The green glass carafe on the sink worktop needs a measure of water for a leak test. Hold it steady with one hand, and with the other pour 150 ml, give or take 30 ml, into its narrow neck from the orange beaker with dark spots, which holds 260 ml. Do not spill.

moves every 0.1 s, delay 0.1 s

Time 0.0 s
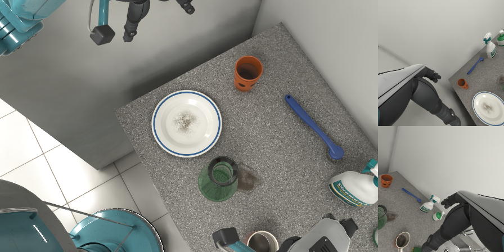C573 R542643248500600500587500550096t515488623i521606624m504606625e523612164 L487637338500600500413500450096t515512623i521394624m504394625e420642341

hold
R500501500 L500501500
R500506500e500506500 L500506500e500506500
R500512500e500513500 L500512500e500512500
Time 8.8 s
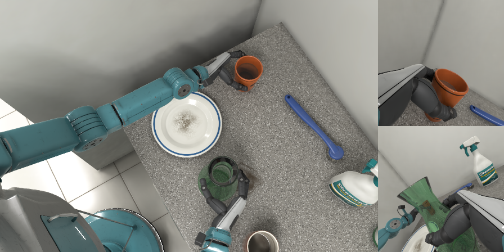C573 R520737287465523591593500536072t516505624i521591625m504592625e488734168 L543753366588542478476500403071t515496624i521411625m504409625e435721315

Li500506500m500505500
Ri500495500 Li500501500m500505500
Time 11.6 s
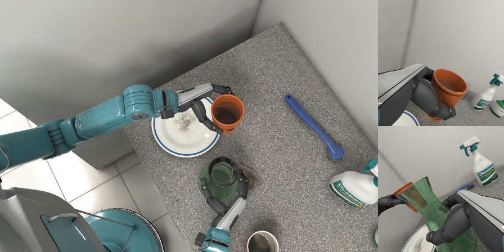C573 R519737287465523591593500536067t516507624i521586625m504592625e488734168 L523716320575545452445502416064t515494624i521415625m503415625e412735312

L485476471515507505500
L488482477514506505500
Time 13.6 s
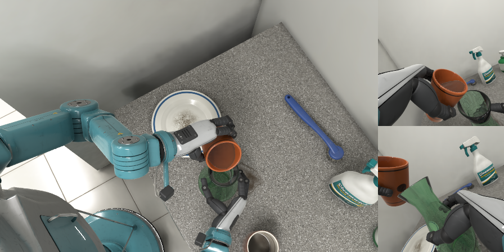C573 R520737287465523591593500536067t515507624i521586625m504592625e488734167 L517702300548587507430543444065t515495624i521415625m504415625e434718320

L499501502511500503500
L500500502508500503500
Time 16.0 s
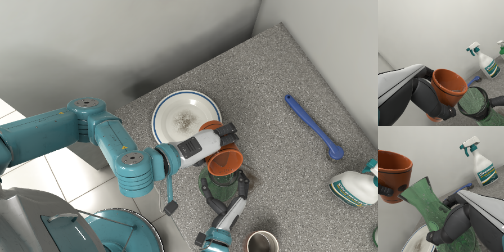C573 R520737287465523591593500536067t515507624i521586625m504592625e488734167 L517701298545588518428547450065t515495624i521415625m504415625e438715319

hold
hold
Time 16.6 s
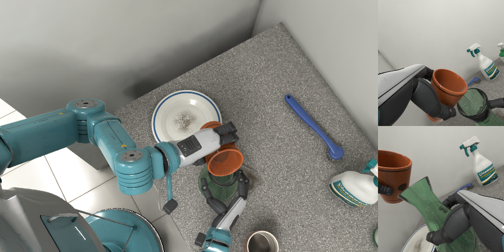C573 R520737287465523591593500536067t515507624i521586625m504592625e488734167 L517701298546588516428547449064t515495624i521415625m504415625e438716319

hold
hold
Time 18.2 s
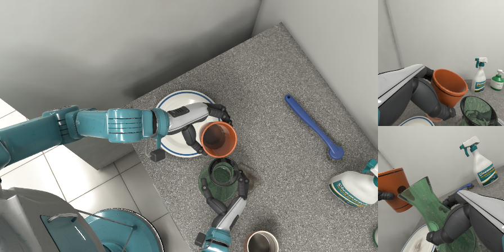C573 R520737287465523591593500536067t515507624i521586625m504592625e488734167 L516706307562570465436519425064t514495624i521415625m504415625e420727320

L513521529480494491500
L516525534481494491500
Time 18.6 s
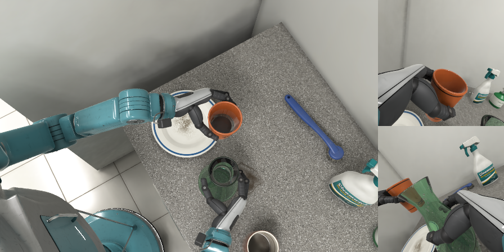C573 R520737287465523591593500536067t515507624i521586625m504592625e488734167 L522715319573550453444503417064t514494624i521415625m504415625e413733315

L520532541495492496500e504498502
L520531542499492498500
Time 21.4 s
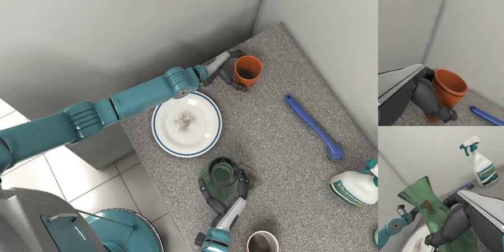C573 R519737287465523591593500536088t515496624i521596626m504601626e488734168 L543753366588543479476500403084t515504624i521404626m504405625e433720319

Rt500497500m500501500
Rm500497500
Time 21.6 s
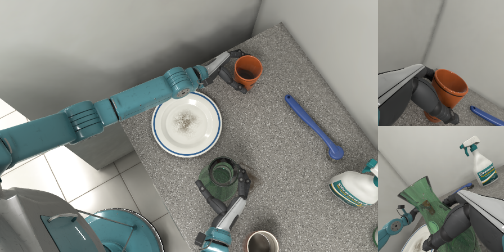C573 R519737287465523591593500536094t515493624i521600625m504604626e488734168 L543753366588543479476500403090t515506624i521401625m504402625e433720319

hold
R501499498t500495499i500506499m500504500 L498499501t500504499i500495499m501494500
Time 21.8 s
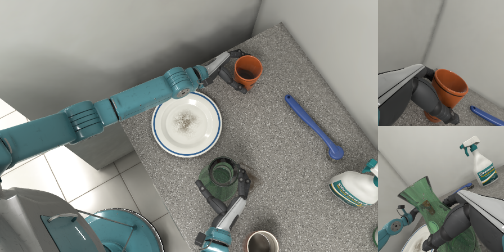C573 R519737287465523591593500536093t515493624i521600625m504602626e488734168 L543753366588543479476500403090t515506624i521401625m504401625e433720319

R502498494 L495497502t500506499i500493499m501492500
R505497488 L488494505
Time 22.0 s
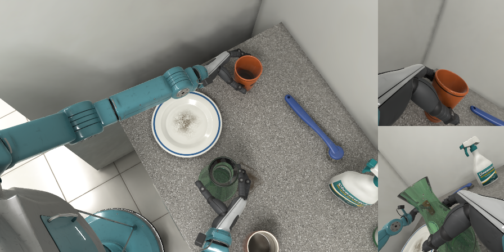C573 R520737287465523591593500536096t515490624i521604625m504604626e488734167 L542752367588543479476500403095t515508624i521398625m504398625e432720319

R507495481 L481490507
R510493474 L474486510
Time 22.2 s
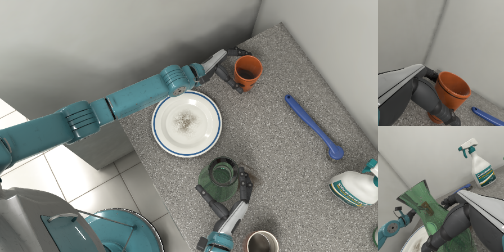C573 R521736284465523591593500536096t515488623i521606624m504606626e489733165 L540751368588543479477500403096t515512623i521394624m504394625e430722319

R512490467 L469480513
R514488463 L470475512
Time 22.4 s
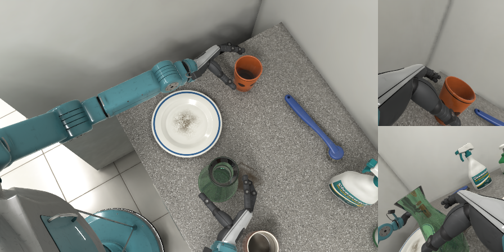C573 R524734276465523591593500536096t515488623i521606624m504606626e492729156 L532746371588543479477500403096t515512623i521394624m504393625e421726322

R515486461 L475472509
R515484464 L483474506
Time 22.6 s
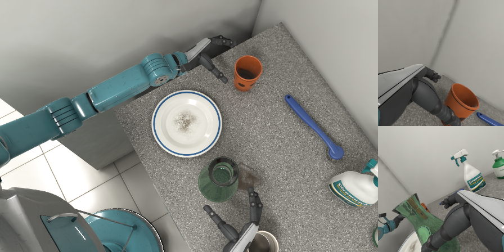C573 R527731268465524591593500536096t515488623i521606624m504606626e495723148 L526741373588543479477500403096t515512623i521394624m504393625e415727324

R513483469 L491480504
R509485477 L496488502
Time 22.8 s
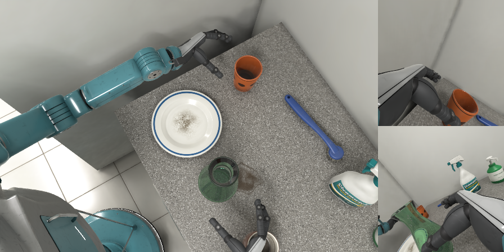C573 R529728262465524591593500536096t515488623i521606624m504606626e496720144 L524737374588543479477500403096t515512623i521394624m504393625e413727325

R506489485 L499495501
R503493492
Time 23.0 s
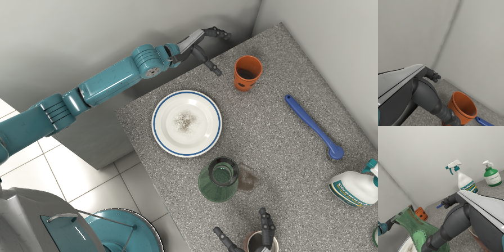C573 R531725258465524591593500536096t515488623i521606624m504606626e498714139 L524735374588543479476500403096t515512623i521394624m504393625e413726326

hold
hold
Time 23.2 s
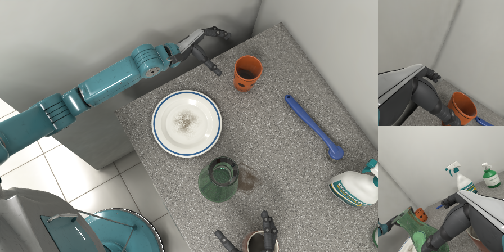C573 R531724256465523591593500536096t515488623i521606624m504606626e499712137 L524735374588543479476500403096t515512623i521394624m504393625e413726326

hold
hold
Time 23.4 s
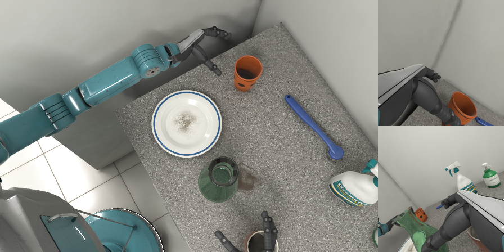C573 R531724257465523591593500536096t515488623i521606624m504606626e499711137 L524735374588543479476500403096t515512623i521394624m504393625e413726326

hold
hold
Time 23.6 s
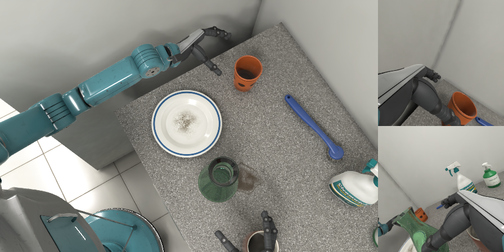C573 R531724257465523591593500536096t515488623i521606624m504606626e499711137 L524735374588543479476500403096t515512623i521394624m504393625e413726326

hold
hold
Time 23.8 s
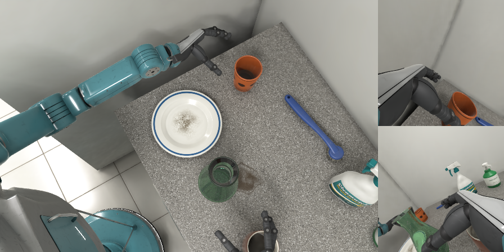C573 R531724257465523591593500536096t515488623i521606624m504606626e499711137 L524735374588543479476500403096t515512623i521394624m504393625e413726326

hold
hold
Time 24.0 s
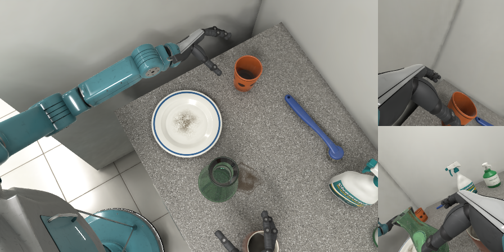C573 R531724257465523591593500536096t515488623i521606624m504606626e499711137 L524735374588543479476500403096t515512623i521394624m504393625e413726326

hold
hold
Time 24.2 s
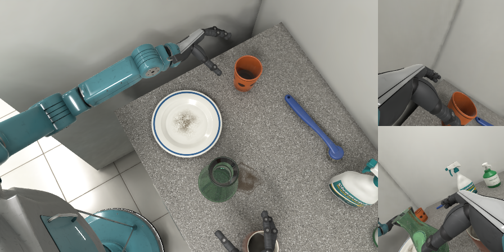C573 R531724257465523591593500536096t515488623i521606624m504606626e499711137 L524735374588543479476500403096t515512623i521394624m504393625e413726326

hold
hold
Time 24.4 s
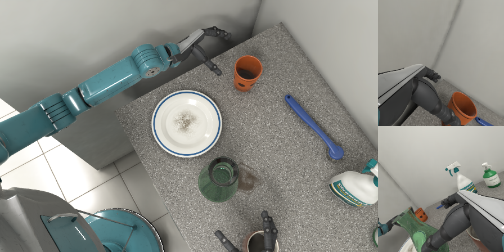C573 R531724257465523591593500536096t515488623i521606624m504606626e499711137 L524735374588543479476500403096t515512623i521394624m504393625e413726326

hold
hold
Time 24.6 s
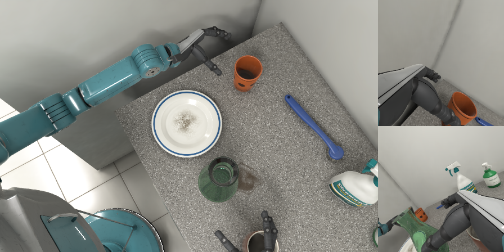C573 R531724257465523591593500536096t515488623i521606624m504606626e499711137 L524735374588543479476500403096t515512623i521394624m504393625e413726326

hold
hold
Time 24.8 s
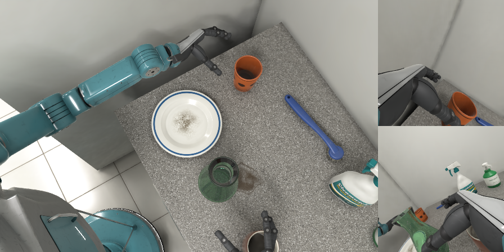C573 R531724257465523591593500536096t515488623i521606624m504606626e499711137 L524735374588543479476500403096t515512623i521394624m504393625e413726326

hold
hold
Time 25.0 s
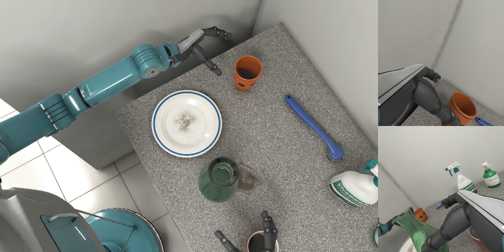C573 R531724257465523591593500536096t515488623i521606624m504606626e499711137 L524735374588543479476500403096t515512623i521394624m504393625e413726326

hold
hold
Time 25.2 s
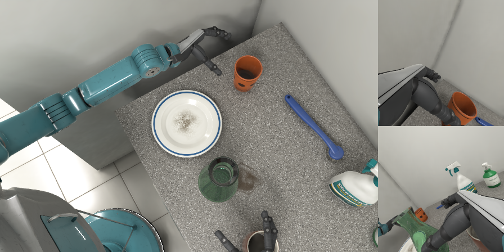C573 R531724257465523591593500536096t515488623i521606624m504606626e499711137 L524735374588543479476500403096t515512623i521394624m504393625e413726326

done
